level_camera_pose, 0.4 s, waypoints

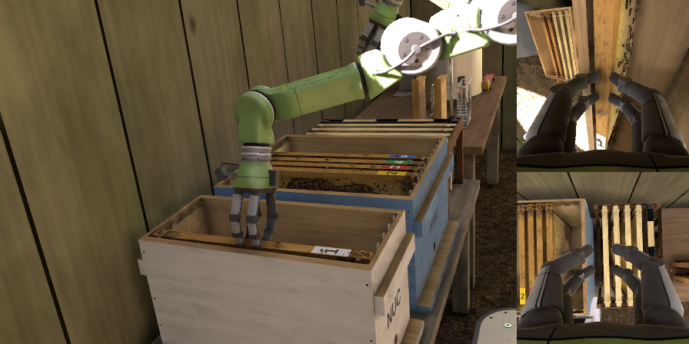R 299 231 1613, -44 87 23, 47 0 89, 25, tips 18 -21 147, 18 21 147, -18 21 147, -18 -21 147. L -73 462 931, -16 93 -33, 43 37 82, 13, tips 18 16 146, 18 -13 149, -18 -13 149, -18 17 146. Base. Camera 1276, -5 33 94, 99 13 0
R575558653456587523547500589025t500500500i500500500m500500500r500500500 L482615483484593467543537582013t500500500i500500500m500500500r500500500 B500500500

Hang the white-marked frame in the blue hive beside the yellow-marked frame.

R576558654456587523547500589025r500500501 L483609487482593467543538582000t500470484i500546467m500544469r500458474
